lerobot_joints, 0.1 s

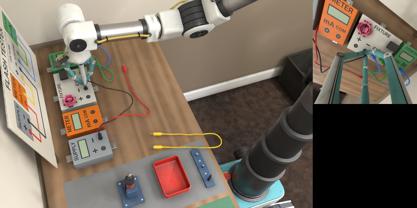R joints 36 22 -14 64 25 -96 90, 621 -412 84, 2 -1 -100, 3 -100 1, 0, tips 0 -4 199, 6 1 199, -6 6 199. Torso joints 525. Base. Camera 619 300 981, -21 -51 -84, -95 31 5
{"j1.pos": 35.9, "j2.pos": 22.1, "j3.pos": -13.6, "j4.pos": 64.2, "j5.pos": 25.4, "j6.pos": -95.8, "j7.pos": 89.9, "grip.pos": 0, "thumb_x.pos": 0.0, "thumb_y.pos": -4.5, "thumb_z.pos": 199.0, "index_x.pos": 5.7, "index_y.pos": 1.2, "index_z.pos": 199.1, "middle_x.pos": -6.4, "middle_y.pos": 5.6, "middle_z.pos": 198.7, "t1.pos": 524.9, "forward.pos": 0.0, "left.pos": 0.0, "turn_left.pos": 0.0}

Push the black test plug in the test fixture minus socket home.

{"j1.pos": 36.0, "j2.pos": 22.1, "j3.pos": -13.7, "j4.pos": 64.0, "j5.pos": 25.5, "j6.pos": -96.1, "j7.pos": 89.9, "grip.pos": 2, "thumb_x.pos": 0.0, "thumb_y.pos": -14.0, "thumb_z.pos": 198.5, "index_x.pos": 10.9, "index_y.pos": 6.3, "index_z.pos": 198.1, "middle_x.pos": -11.0, "middle_y.pos": 6.6, "middle_z.pos": 197.7, "t1.pos": 524.9, "forward.pos": 0.3, "left.pos": 0.0, "turn_left.pos": 0.0}
